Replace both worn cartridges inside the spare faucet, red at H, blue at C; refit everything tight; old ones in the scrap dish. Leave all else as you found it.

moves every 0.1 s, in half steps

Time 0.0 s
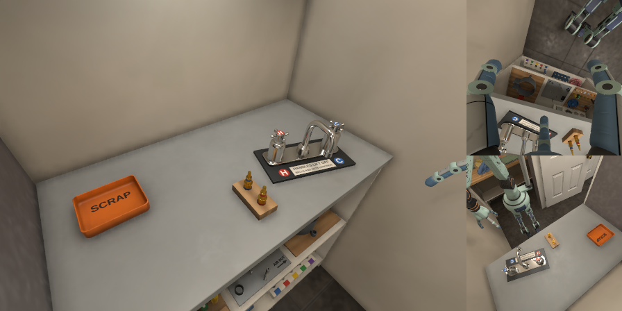C540 R633587327500600500412500453142t500418647i571541647m429541647e623494246

Rt500501500i499500500m501500500
R500490500t500512500i490494500m510494500
R500474500
R500456500t500510499i491495499m509495499
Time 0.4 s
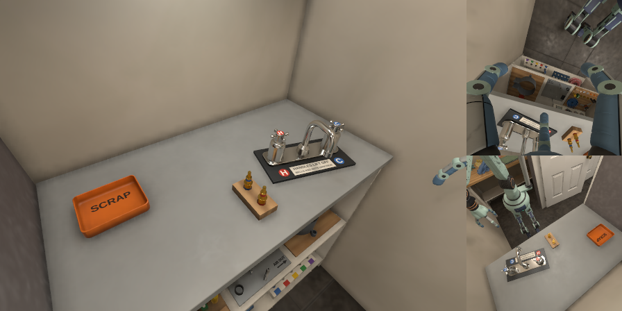C540 R633583327500600500412500453125t500429647i561535647m439535647e623494245

R500442500t500507499i491495499m509495499
R500444500t500506500i490495500m510495500
R500458500t500505500i490494500m510494500
R500476500t500506500i489494500m511494500
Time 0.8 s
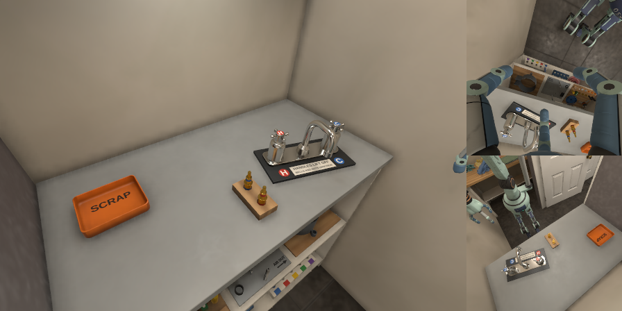C540 R632573327500600500412500453103t500437647i550529647m450529647e623493242

R500490500t500507500i490494500m510494500
Rt500508500i490494500m510494500
Rt500508500i490494500m510494500
Rt500509500i490494500m510494500
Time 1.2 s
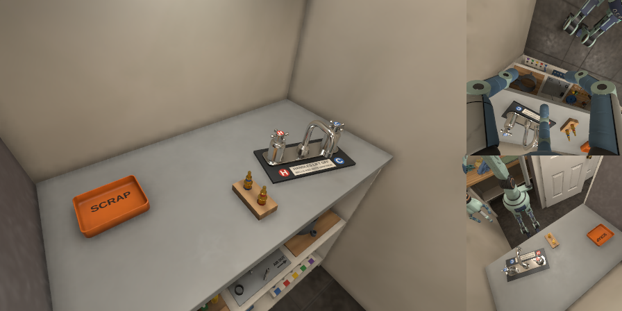C540 R632572327500600500412500453078t500446646i538522647m462522647e623493242

Rt500509500i496497500m504497500 E492507
Rt500511500i496497500m504497500 E472525
Rt500512500 E451544
Rt500502500i495497499m505497499 E443551
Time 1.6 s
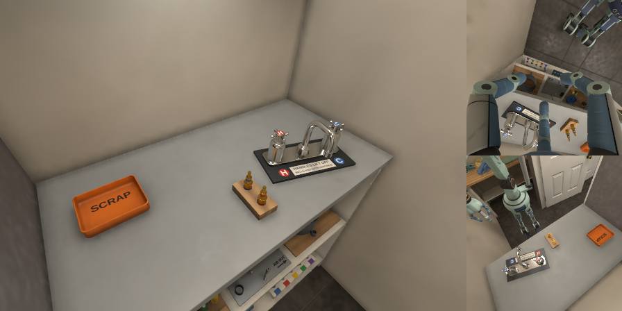C540 R632572327500600500412500453062t500460647i533519647m467519647e623493242

Rt500501500i494497499m506497499 E457539
Rt500501499
hold
hold
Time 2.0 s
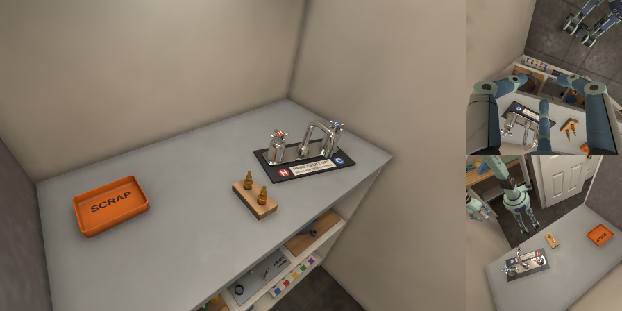C540 R632572327500600500412500453053t500461646i528516646m472516646e623493242

Rt500502500
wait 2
Rt500501501i504502501m496502501
B505502502
B515506505
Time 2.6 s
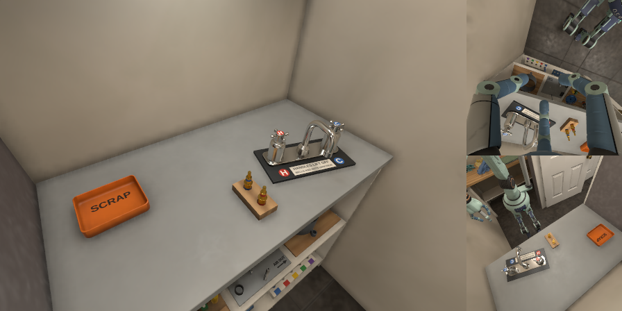C540 R631572327500600500412500453056t500463647i531518647m469518647e622493242

B527512509
B537517513
B546520516
B552523518
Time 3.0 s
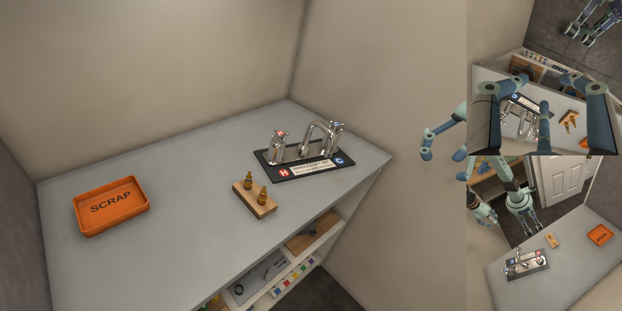C540 R612572339500600500414500449057t500463647i532518647m468518647e608493252

B557525520
B559527521
B558527521
B555525520
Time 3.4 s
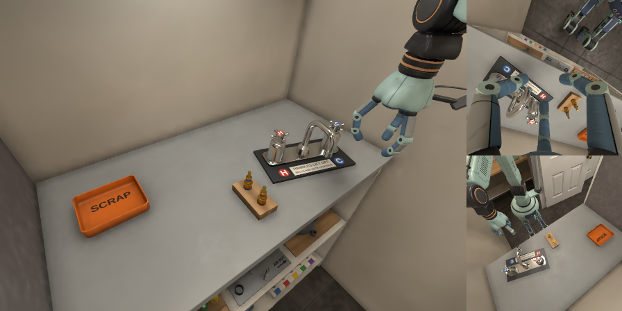C540 R582572356500600500417500444057t500463647i532518647m468518647e585493268

B550522518
B543519516
B534515512
B524511508
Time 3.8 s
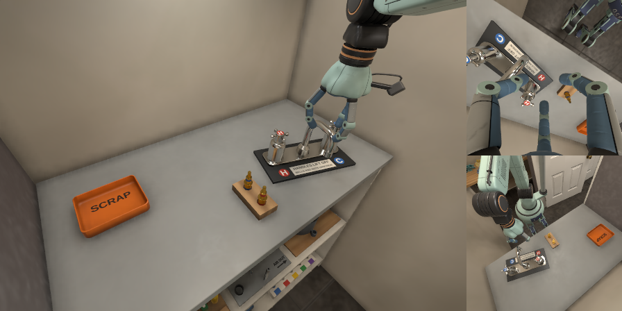C540 R561572366501600500420500440057t500463647i532518647m468518647e566493279

R505498497 B513506505
hold
hold
hold
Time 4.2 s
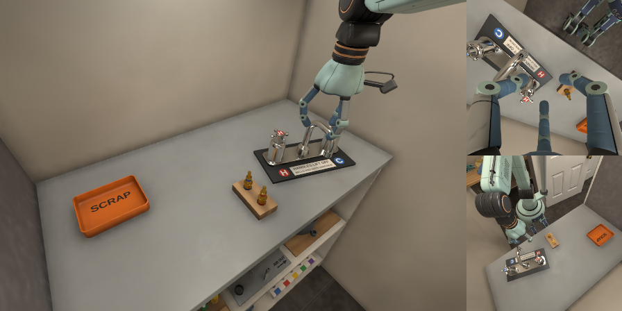C540 R560572366500600500420500440057t500463647i532518647m468518647e563493281

hold
hold
hold
hold
R490500510500512500500
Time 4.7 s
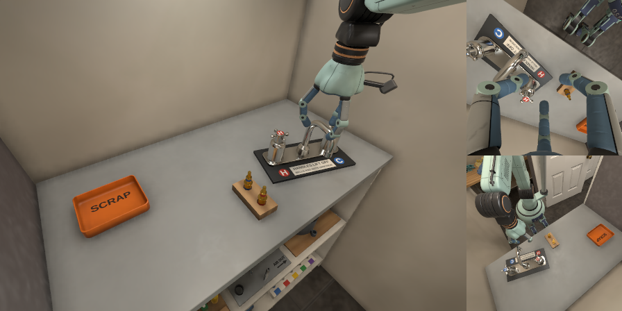C540 R559572366500600500420500440057t500463647i532518647m468518647e563493281

R479500520500528500500
R468502534500542500500
R458504544500554500500
R450506553500568500500
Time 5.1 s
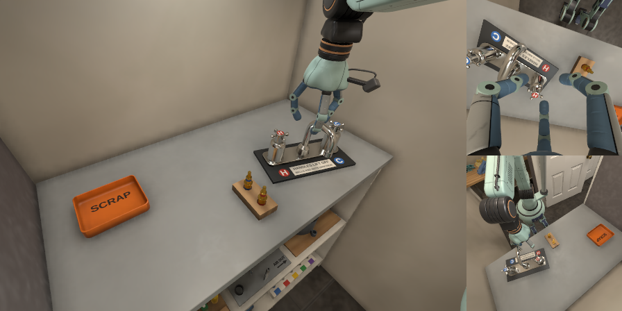C540 R553572373501600500406500466057t500463647i532518647m468518647e561495288

R445510556500578502500
R445516556502578502500
R450524551502570500500
R461532539500556500500
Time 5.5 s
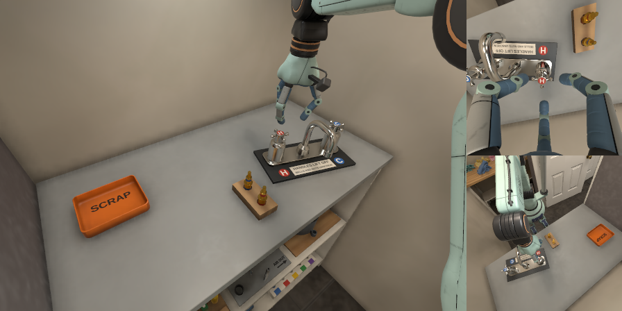C540 R541576385500600500402500521057t500463647i532518647m468518647e558502300

R472538527500544500500
R487532514502526500500
R497522505502514502500
R500512500
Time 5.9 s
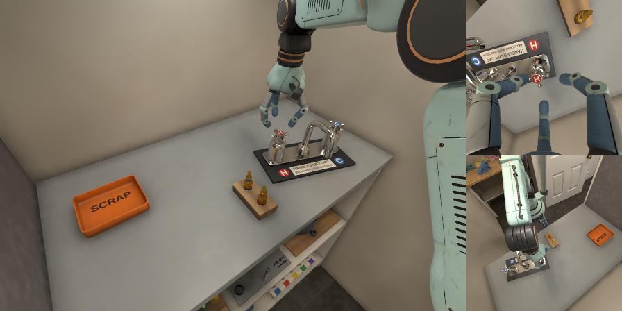C540 R537583389500600500410500543057t500463647i532518647m468518647e556505305

R500508500
hold
hold
hold
